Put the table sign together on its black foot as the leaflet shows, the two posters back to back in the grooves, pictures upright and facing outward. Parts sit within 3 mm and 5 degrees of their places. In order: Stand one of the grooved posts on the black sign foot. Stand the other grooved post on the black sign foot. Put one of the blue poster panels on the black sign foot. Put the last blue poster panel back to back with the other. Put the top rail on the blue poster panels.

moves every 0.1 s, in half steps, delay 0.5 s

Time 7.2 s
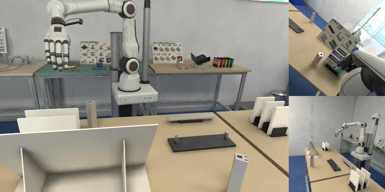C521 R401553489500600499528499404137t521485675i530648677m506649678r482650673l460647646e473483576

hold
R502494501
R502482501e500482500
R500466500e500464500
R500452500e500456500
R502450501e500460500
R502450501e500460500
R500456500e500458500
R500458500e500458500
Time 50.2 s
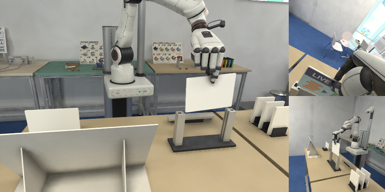C521 R569550428510599493508492401000t521558676i523576678m509565589r485561579l469560572e483464536

R495498509500500504500
R495498509
R498500508500502504500
R498500508500500504500
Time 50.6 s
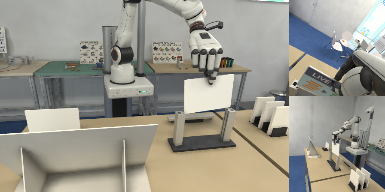C521 R567551428510599493508492401000t521558676i523576678m509565589r485561579l469560572e483464536

R500500504500500504500
R499498495
R499498490499502502500
R497500493
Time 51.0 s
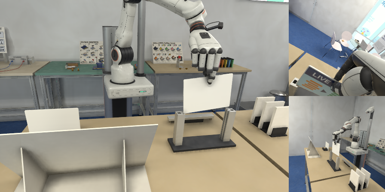C521 R567551429508599493508492401000t521558676i523576678m509565589r485561579l469560572e482464537

R497500501499500502500
R496498507500496500500
R497498510500494500500
hold
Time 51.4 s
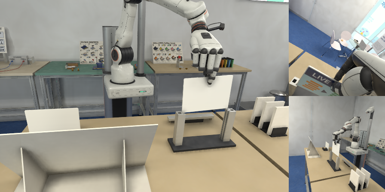C521 R567551429505600492507492401000t521558676i523576678m509565589r485561579l469560572e484464536

R499498502499500502500
R500498496500504500500
R500498493500506500500
hold
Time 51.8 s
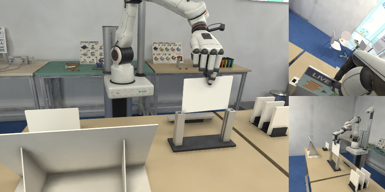C521 R567552429504600492509492401000t521558676i523576678m509565589r485561579l469560572e484464536

R499498502499500502500
R498498508499496502500
R497498510
R496496507500498500500
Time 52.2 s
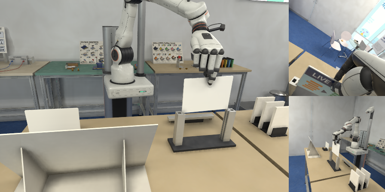C521 R567552429504600492508492401000t521558676i523576678m509565589r485561579l469560572e484465536

R499498502
R499498495500504500500
R500498493500506500500
R500498496499504502500
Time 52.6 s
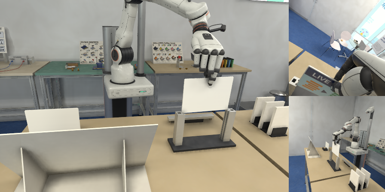C521 R568552429503600492508492401000t521558676i523576678m509565589r485561579l469560572e485465535

R499498502499500502500
R495498509499496502500
R494498510500494500500
R498498508500496500500
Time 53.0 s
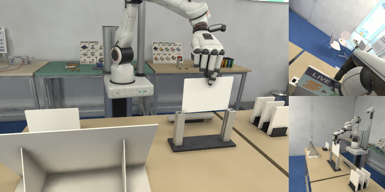C521 R568552428503600492506492401000t521558676i523576678m509565589r485561579l469560572e485465535

R500498500499500502500
R500498493499504502500
R500500493500506500500
R499500497500504500500
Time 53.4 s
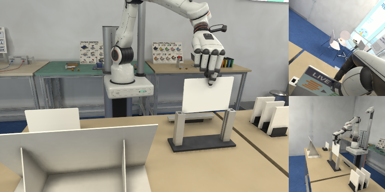C521 R568552429502600492508491401000t521558676i523576678m509565589r485561579l469560572e485465535

hold
R496496507499496502500
R495498509
R497500505
